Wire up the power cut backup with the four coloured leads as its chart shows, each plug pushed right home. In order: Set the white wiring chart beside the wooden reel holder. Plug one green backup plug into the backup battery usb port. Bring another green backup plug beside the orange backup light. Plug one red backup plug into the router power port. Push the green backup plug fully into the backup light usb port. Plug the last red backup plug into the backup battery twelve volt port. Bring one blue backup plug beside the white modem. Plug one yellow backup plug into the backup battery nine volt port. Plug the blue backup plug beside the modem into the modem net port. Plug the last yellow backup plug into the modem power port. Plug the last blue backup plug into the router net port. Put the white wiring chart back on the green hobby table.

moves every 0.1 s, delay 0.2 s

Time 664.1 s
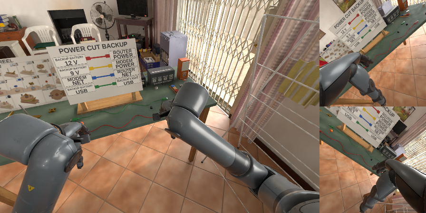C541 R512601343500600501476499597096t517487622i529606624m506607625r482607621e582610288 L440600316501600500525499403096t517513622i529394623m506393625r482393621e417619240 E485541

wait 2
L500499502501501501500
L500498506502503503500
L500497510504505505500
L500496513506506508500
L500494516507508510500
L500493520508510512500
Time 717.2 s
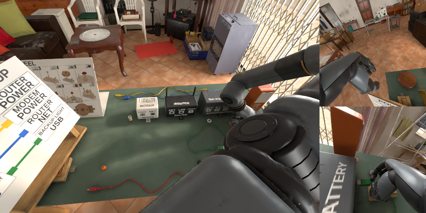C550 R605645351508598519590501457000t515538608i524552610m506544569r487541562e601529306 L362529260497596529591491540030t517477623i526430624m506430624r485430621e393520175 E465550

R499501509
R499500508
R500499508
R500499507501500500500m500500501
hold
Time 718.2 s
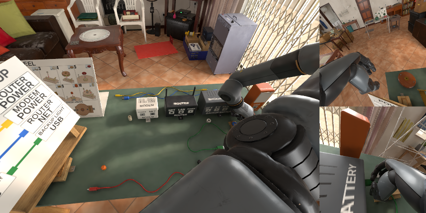C550 R606645356509598519590500457000t515539607i524552609m506544570r487541563e600531309 L362529260497595530591491540030t517477623i526430624m506430624r485430621e393520176 E465550

R501500484t503504498 L500501502
R503499476t503505498 L501500501
R503499470t503506497i500494496m500500499r500500499
R503499468t503507497i500493496m500500498
R503499469m500500497r500500498e504492487 L500500501
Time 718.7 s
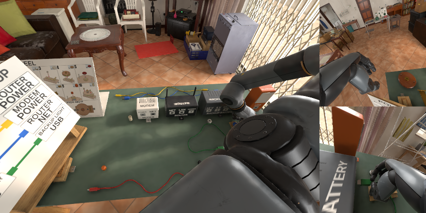C550 R606645347509598520591500458000t515538608i524552610m506544571r487541563e602527304 L362529260497596529591491540030t517477623i526430624m506430624r485430621e393520175 E465550

R503500472t503508496i499492495r500500498
Rt503509496m500500498
R500500498i499491494m500500498r500500498 L500500499
R498500504t503510495r500501498
R499500503i499490493m500500498 L500500499
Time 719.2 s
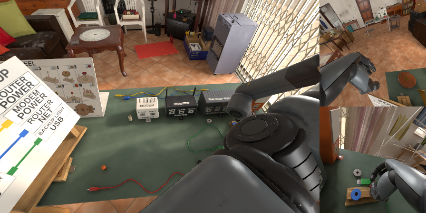C550 R607645335509598520591500458000t515538608i524552610m506544568r487541560e603524300 L362529260497596529591491540030t517477623i526430624m506430624r485430621e393520175 E465550

Rt503511494i499489493
hold
R500499501
R498499511500501499500t504507496i500493495r500500499
R496498521500502498500t504504498i500496497m500500501r500500501
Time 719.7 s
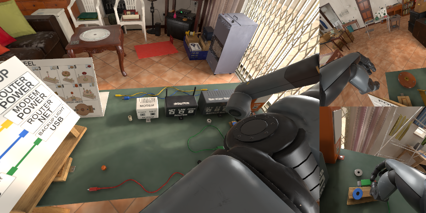C550 R607645336509598520591500458000t514539608i524551610m506544566r487542559e603524301 L362529259497596529591491540030t517477623i526430624m506430624r485430621e393520175 E465550

R496498526500502498500m500500502r500499502
R496498526500502498500
R498499521t503505498m500500503r500499502
R499499516
R500500508t503506497i500494496
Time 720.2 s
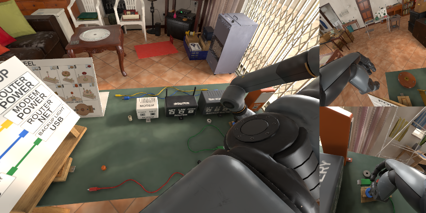C550 R605644347512597519589498455000t515538608i524551610m506544567r487541560e601528306 L362529259497596529591491540030t517477623i526430624m506430624r485430621e393520175 E465550

R500500502
R500500500t503507497i499493496m500500499r500500499
hold
R500500501t503509496i499492495m500500498r500501499
R500501505
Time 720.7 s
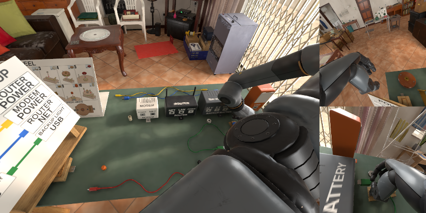C550 R605644351512597519589498455000t515538608i524551610m506544569r487541561e601529307 L362529259497596529591491540030t517477623i526430624m506430624r485430621e393520175 E465550

R499501510t503510495i499491493m500500498r500501499
R498501511
R499500510t504511495i499489493m500500498r500500498
R499500508
R499500508t504508497i500492495
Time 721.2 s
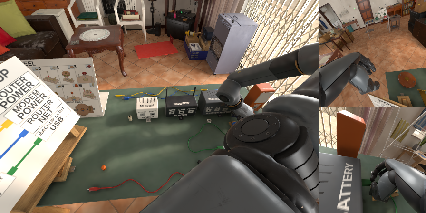C550 R605644354513597519589497455000t515539608i524551610m506544566r487542559e600531309 L362529259497596529591491540030t517477623i526430624m506430624r485430621e393520175 E465550

R498500508501499501500t504504498i500494496m500500501r500500501
Rt504504498m500500503r500499503
Rm500500504r500499504 L499501502
R497499506m500500504
R497499505r500500502
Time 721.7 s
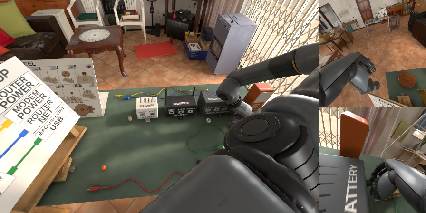C550 R605645356512597519589498455000t514540608i524552610m506544567r487541560e600531310 L362529260497595530591491540030t517477623i526430624m506430624r485430621e393520176 E465550

R497499499m500500502 L499500501
R498500492r500500501
R500500483
R503499474t503506497 L500500501
R504499470i499493496m500500499
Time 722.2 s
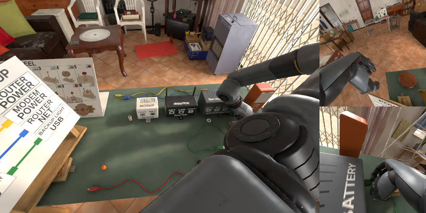C550 R604644353512597520589498455000t515539608i524552610m506544571r487541563e601530307 L362529259497596529591491540030t517477623i526430624m506430624r485430621e393520175 E465550

R504499467t503507496i499492495m500500498r500500499 L501500500
R503500467t503508496r500500498
R503500471499501500500i499491494m500500498r500500497
R501500485m500500498r500501498
R500500499t504510495i499490493m500500498r500501498
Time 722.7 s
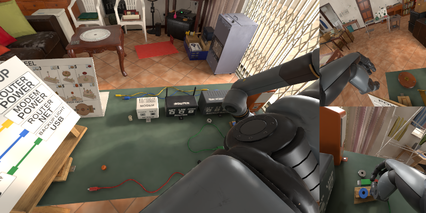C550 R606644337512597520589498455000t515539608i524552610m506544569r487541562e602524301 L362529260497595529591491540030t517477623i526430624m506430624r485430621e393520175 E465550

R499500504
R499500503t504511494i499489492m500500498r500500498 L500500499
hold
Rt504512494i499488492m500501498
R500499501
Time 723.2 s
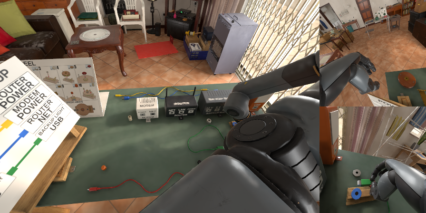C550 R606645336512597519589498455000t515539608i524552610m506544566r487542559e602524301 L362529259497596529591491540030t517477623i526430624m506430624r485430621e393520175 E465550

R499500510500501498500t505512493i499487491m500501498r500501499
R499502520500502496500
R498503525499502496500
R499502524499502496500
R499501521
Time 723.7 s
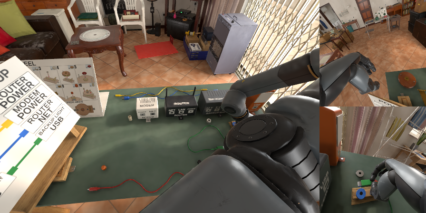C550 R606645341516597519588495453000t514539608i524551610m506545564r486543557e601528306 L362529259497595530591491540030t517477623i526430624m506430624r485430621e393520175 E465550

R499501515
R500500508
L500499500
hold
hold
